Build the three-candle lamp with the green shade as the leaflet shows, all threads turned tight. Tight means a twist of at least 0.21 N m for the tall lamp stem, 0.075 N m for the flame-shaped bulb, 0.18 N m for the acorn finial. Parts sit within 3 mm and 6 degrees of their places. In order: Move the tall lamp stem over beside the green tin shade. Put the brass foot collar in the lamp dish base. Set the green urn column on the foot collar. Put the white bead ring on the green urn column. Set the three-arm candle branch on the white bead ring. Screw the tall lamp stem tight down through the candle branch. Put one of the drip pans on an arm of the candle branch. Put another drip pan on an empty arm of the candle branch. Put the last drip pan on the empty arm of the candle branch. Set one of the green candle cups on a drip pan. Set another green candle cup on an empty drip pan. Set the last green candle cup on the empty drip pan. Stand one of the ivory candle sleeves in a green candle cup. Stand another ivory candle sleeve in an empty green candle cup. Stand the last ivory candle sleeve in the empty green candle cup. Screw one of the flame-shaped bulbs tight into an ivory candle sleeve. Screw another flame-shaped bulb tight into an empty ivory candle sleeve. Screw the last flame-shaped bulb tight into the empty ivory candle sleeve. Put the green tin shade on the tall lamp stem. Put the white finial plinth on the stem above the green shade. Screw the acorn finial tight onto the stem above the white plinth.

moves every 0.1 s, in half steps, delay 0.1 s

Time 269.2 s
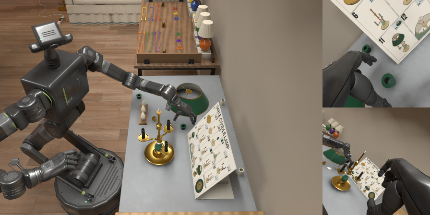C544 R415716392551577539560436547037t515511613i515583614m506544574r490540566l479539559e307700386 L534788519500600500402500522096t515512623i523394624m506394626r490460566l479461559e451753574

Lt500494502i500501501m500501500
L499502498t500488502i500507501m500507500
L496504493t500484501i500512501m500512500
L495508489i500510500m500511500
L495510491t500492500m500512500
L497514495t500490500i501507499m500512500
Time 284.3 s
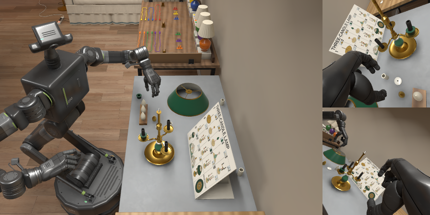C544 R415716392551577539560436547037t515511613i515583614m506544574r490540566l479539559e307700386 L484738531499600499439501579048t515485624i523422626m506422625r490460566l478461560e446732609

L487526588500508500500e417498561
L483538585500506500500e413536536
L479558585501506502500e407576507
L474578590501506502500e395584498
L469594593503508501500e383574495
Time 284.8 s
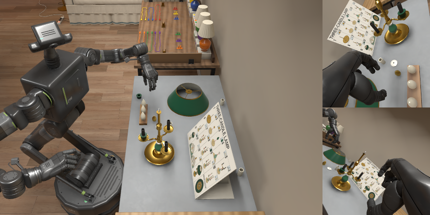C544 R415716392551577539560436547037t515511613i515583614m506544574r490540566l479539559e307700386 L479748553500600499445501583048t515485624i523422626m506422625r490460566l478461560e424737621

L466598592503508501500
L464598591503508501500
L461600590501506502500
L460592584501506502500
L463586577503506501500
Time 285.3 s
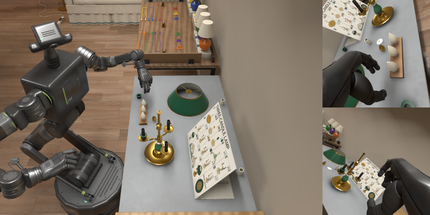C544 R415716392551577539560436547037t515511613i515583614m506544574r490540566l479539559e307700386 L469773577500600499450501587048t515485624i523422626m506422625r490460566l478461560e394752618

L469570563502506499500
L477554548
L488532529
L496514513501502502500
L498504505
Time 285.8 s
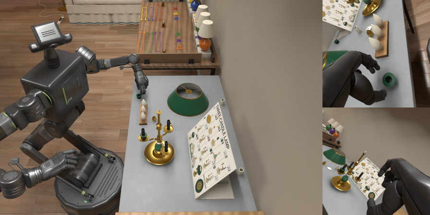C544 R415716392551577539560436547037t515511613i515583614m506544574r490540566l479539559e307700386 L463787591500600499453501588048t515485624i523422626m506422625r490460566l478461560e380754615

L500502500
hold
hold
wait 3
L504500498
hold
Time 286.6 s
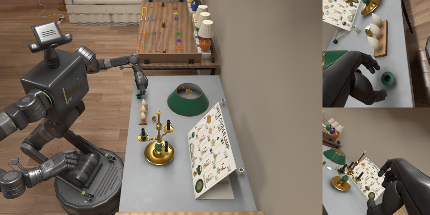C544 R415716392551577539560436547037t515511613i515583614m506544574r490540566l479539559e307700386 L462788591499600499454500589048t515485624i523422626m506422625r490460566l478461560e380754615

hold
hold
L496500497502500499500
L492502493
L488512490
L489524492
